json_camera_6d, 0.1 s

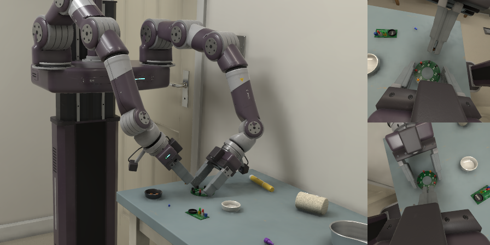R 9 155 1407, 61 70 37, 31 21 -93, 4. L 53 183 1433, -66 73 -19, -47 -20 86, 69. Camera 493, 4 -98 -21
{"right": {"position": [0.009, 0.155, 1.407], "rotation": [0.724, -0.684, 0.092, 0.314, 0.208, -0.926], "gripper": 0.004}, "left": {"position": [0.053, 0.183, 1.433], "rotation": [-0.589, -0.654, -0.475, -0.472, -0.200, 0.859], "gripper": 0.069}}

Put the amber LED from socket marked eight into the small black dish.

{"right": {"position": [-0.033, 0.156, 1.393], "rotation": [0.724, -0.684, 0.092, 0.317, 0.211, -0.925], "gripper": 0.000}, "left": {"position": [0.052, 0.184, 1.434], "rotation": [-0.590, -0.651, -0.477, -0.472, -0.201, 0.858], "gripper": 0.066}}
